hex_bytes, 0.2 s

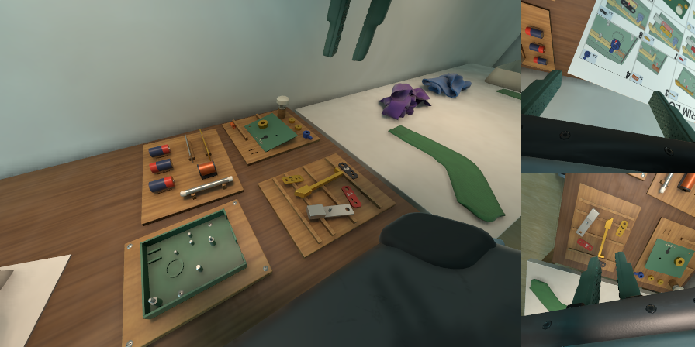R 90 42 221, 0 100 0, -86 0 51, 19. L -376 20 -3, -19 91 37, -89 0 -45, 110. Base. Head -27 48. Camera 338, 0 74 67, 100 0 0

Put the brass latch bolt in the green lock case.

7D37F58C38027FCB6CD2F800800800800800800000800800800800800
